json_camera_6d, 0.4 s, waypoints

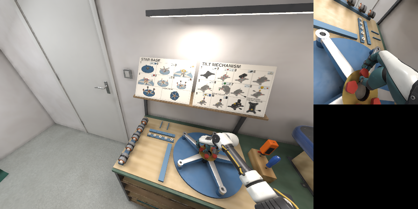R 316 313 772, 1 81 58, -67 -42 61, 22, tips 16 30 124, 24 66 125, 6 67 125, -10 41 62, -21 40 56. Base. Head -13 35. Camera 817, 0 -82 -58
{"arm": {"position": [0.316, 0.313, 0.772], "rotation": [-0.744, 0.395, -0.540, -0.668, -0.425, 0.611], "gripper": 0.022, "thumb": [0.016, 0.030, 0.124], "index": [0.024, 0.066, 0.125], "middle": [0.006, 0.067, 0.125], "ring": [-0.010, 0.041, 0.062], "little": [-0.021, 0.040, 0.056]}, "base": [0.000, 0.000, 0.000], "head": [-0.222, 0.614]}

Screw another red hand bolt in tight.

{"arm": {"position": [0.315, 0.312, 0.773], "rotation": [-0.501, 0.502, -0.705, -0.865, -0.286, 0.411], "gripper": 0.003, "thumb": [0.019, 0.065, 0.107], "index": [0.021, 0.047, 0.118], "middle": [0.006, 0.047, 0.117], "ring": [-0.010, 0.041, 0.059], "little": [-0.020, 0.041, 0.055]}, "base": [0.000, 0.000, 0.000], "head": [-0.222, 0.614]}
